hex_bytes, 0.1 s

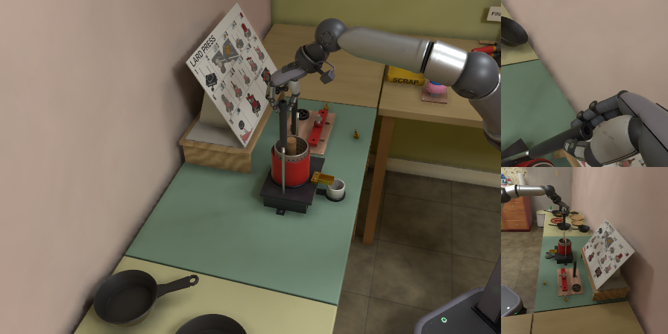R 47 614 937, -3 100 0, -99 -3 13, 12, tips 13 26 104, 20 51 106, 5 50 105, -8 36 47. Base. Camera 943, -3 65 76, 100 5 0

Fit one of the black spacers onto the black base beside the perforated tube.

7FD7FD8147ED831800FFF800800800800800800800800800800800800800800800
